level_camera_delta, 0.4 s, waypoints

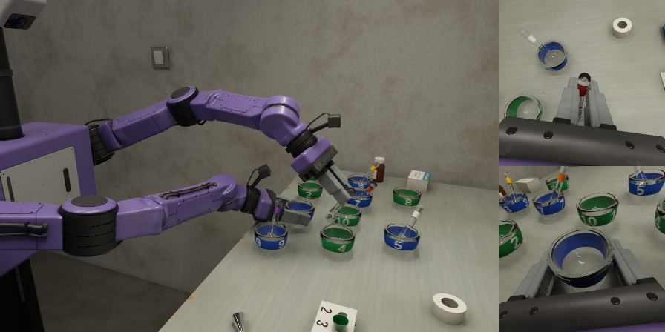R 134 397 846, 94 31 13, 14 0 -99, 74. L 201 283 696, 65 71 -27, -56 21 -80, 14. Camera 429, 0 31 95, 100 -1 0

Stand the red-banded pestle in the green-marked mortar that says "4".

R500500500500500500495 L506505462515509492486
